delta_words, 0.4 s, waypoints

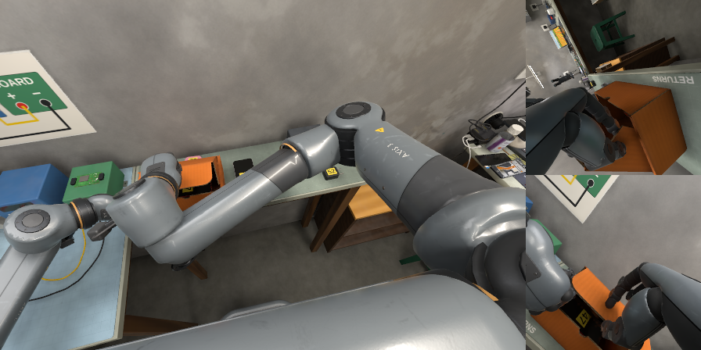R -213 438 277, -1 96 27, -34 -26 90, 7, tips 16 30 122, 25 63 123, 6 44 66, -13 42 59. L -305 506 309, 7 38 92, -96 -24 17, 0, tips 18 -34 123, 24 -55 125, 6 -45 63, -14 -43 56. Base. Head -12 55. Camera 620, 0 82 57, 100 0 0

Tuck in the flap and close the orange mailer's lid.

R down 3 away 2 tipaway 0 close 7t501508498i499493498m500500500r500500500 L right 0 tipaway 0 open 12t499509500i501489500m500501505r500501502 B500500500 E500500
